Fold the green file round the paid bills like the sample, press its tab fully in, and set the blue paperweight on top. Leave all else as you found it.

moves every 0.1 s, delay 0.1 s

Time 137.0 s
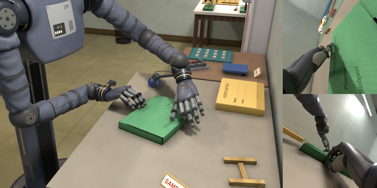C527 R499651523573554458545416469020t515532624i521566626m504568626r488568622l471563610e400640489 L546648500535591476518519597000t565404580i523419605m505406618r487411613l467423597e509610609

R499493498503496507500t500485501i500511500m501509499r500508500l501515499 L518476511501500503500m500525485
R499494496505493512500t500487501i500507500 L519480532501500506500m500511490r500510490l501508492
R499495496506491514500t499489500m500502500 L521482545501500508500i500507495m500503498r500503498l500502498
R500495496507491514500t499490500 L521483549501500509500t499500500i500508494m500503497r500503497l500502498
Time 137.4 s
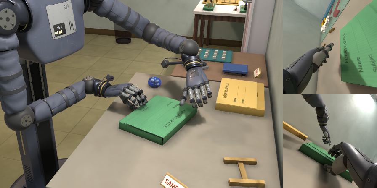C527 R498648522567568469560426469043t516519624i521576626m504577625r488576622l472578609e397640484 L554639512527593477517518597000t565404580i523421604m505434600r488439595l470444581e512603616

R500495495507491513500t499492500l500501500 L521484550501500509500i500507495m500504497r500503497l500502498
R500495495506491513500t499496500 L521485550501500509500i500506496m500505496r500504496
R501494495506491513500t500502500e505498485 L520484549501500509500t499499499i500506496m500504496r500504496l500502498
R501495495506491514500t500505500 L520484549501500509500t498499499i499505496m500504496r500503497l500502498
